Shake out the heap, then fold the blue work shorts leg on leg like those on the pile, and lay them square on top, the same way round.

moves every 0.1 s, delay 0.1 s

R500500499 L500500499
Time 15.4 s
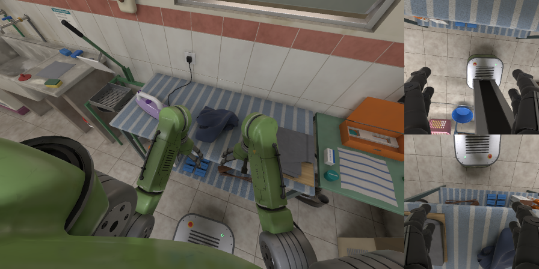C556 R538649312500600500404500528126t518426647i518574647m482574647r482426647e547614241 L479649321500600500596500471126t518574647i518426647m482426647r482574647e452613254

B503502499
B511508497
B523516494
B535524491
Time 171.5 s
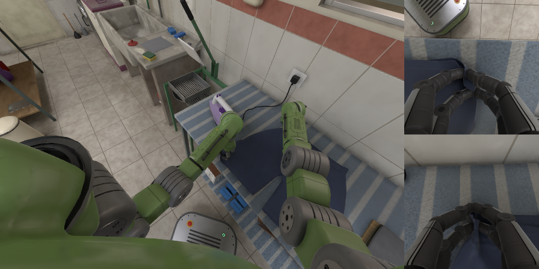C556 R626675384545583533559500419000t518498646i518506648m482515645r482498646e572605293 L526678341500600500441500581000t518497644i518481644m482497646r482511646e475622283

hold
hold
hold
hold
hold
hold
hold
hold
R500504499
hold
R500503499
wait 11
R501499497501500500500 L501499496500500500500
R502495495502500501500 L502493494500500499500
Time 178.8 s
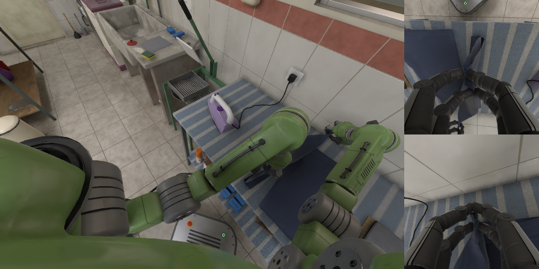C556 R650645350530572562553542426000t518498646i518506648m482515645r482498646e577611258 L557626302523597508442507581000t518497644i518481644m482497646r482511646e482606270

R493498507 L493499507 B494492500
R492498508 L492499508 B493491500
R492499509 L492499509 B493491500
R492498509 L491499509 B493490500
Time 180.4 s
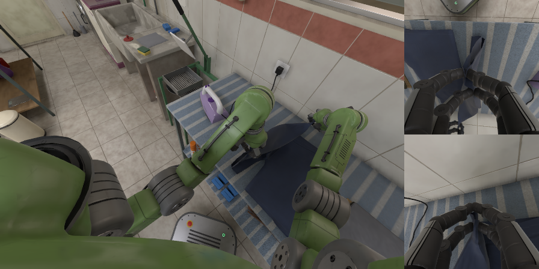C556 R637644368529572562553542426000t518498646i518506648m482515645r482498646e574609267 L544626320523597508442507581000t518497644i518481644m482497646r482511646e477606275

R488498514 L488499514 B489486500
R488499514 L488499514 B489486500
R488499514 L488500513 B489486500
R488498514 L487500514 B488485500
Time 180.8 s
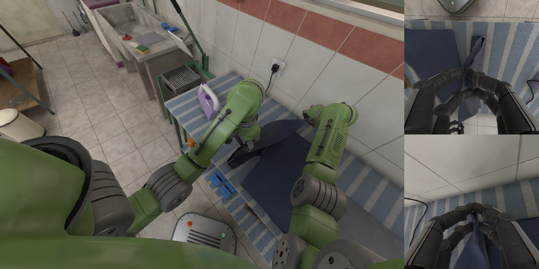C556 R633645375530572562553542426000t518498646i518506648m482515645r482498646e574608270 L539626326523597508442507581000t518497644i518481644m482497646r482511646e475606277

R488498514 L488499514 B488485500
R488499513 L488499513 B488485500
R489498513 L488499513 B489486500
R488499514 L488499514 B489486500
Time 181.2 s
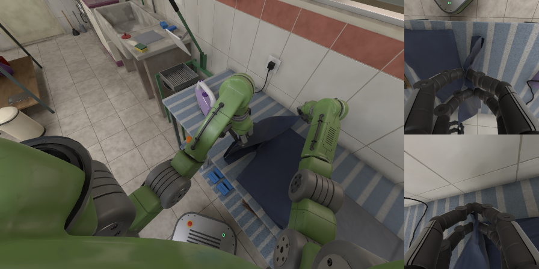C556 R629644381530572562553542426000t518498646i518506648m482515645r482498646e573606274 L535626332523597508442507581000t518497644i518481644m482497646r482511646e474605280

R487499515 L488499515e500501509 B489486500
R488499514e499498507 L488499515e500502510 B489485500
R488498513 L488499513 B489485500
R489498513 L489498512 B489486500
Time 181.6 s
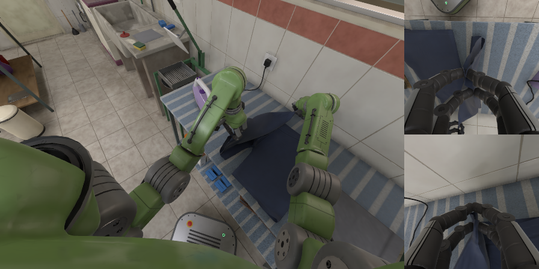C556 R624644387530572562553542426000t518498646i518506648m482515645r482498646e572604278 L531625339523597508442507581000t518497644i518481644m482497646r482511646e474605282

R489498513 L489499512 B489486500
R489499513 L488499513 B489486500
R489498513 L488499513 B489487500
R489500512 L489500512 B489487500
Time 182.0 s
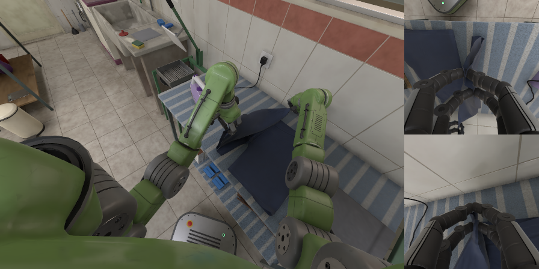C556 R620643393530572563553542426000t518498646i518506648m482515645r482498646e571602282 L526625344523597508442507581000t518497644i518481644m482497646r482511646e473604285

R489498512 L489499512 B490487500
R490498512 L490499512 B490487500
R491499511 L491499511 B491488500
R491499510 L491500511 B491488499
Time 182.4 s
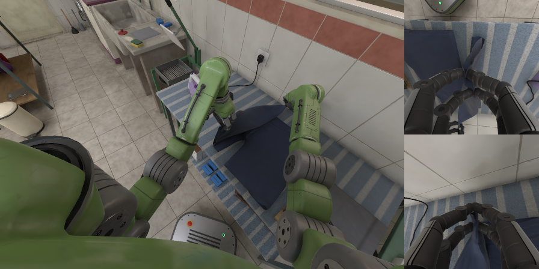C556 R616643398530572562553542426000t518498646i518506648m482515645r482498646e570600287 L522625350523597508442507581000t518497644i518481644m482497646r482511646e473604288

R490498510 L490499510 B491489500
R491499510 L491499510 B491490500
R491499509 L491499509 B492490500
R492498508 L491499509 B493490500
